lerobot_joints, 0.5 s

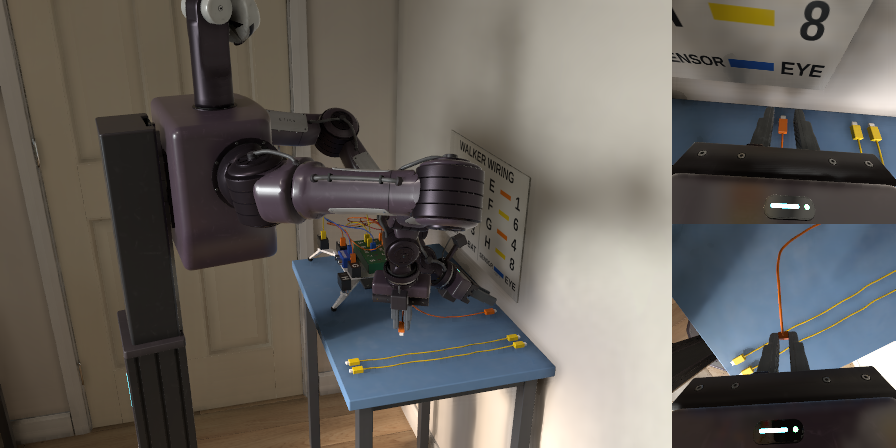R joints 102 49 -125 127 -51 -13 105, 378 -135 82, 13 20 -97, 83 -56 0, 12. L joints 84 -1 -130 73 -24 -47 -31, 640 -59 45, 83 -13 -55, -15 -99 1, 25. Torso joints 749. Base. Camera -170 -1166 789, 34 86 -38, 93 -37 -2
{"right_j1.pos": 102.1, "right_j2.pos": 49.2, "right_j3.pos": -125.0, "right_j4.pos": 127.0, "right_j5.pos": -50.9, "right_j6.pos": -12.6, "right_j7.pos": 104.6, "right_grip.pos": 11, "left_j1.pos": 84.3, "left_j2.pos": -0.7, "left_j3.pos": -129.6, "left_j4.pos": 72.8, "left_j5.pos": -24.0, "left_j6.pos": -46.9, "left_j7.pos": -31.4, "left_grip.pos": 23, "t1.pos": 749.3, "forward.pos": 0.0, "left.pos": 0.0, "turn_left.pos": 0.0}

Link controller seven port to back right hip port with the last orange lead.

{"right_j1.pos": 102.2, "right_j2.pos": 49.2, "right_j3.pos": -125.0, "right_j4.pos": 127.0, "right_j5.pos": -50.9, "right_j6.pos": -12.6, "right_j7.pos": 104.6, "right_grip.pos": 0, "left_j1.pos": 80.6, "left_j2.pos": -2.1, "left_j3.pos": -130.4, "left_j4.pos": 69.0, "left_j5.pos": -21.6, "left_j6.pos": -47.4, "left_j7.pos": -33.1, "left_grip.pos": 17, "t1.pos": 749.0, "forward.pos": -0.1, "left.pos": 0.1, "turn_left.pos": 0.0}
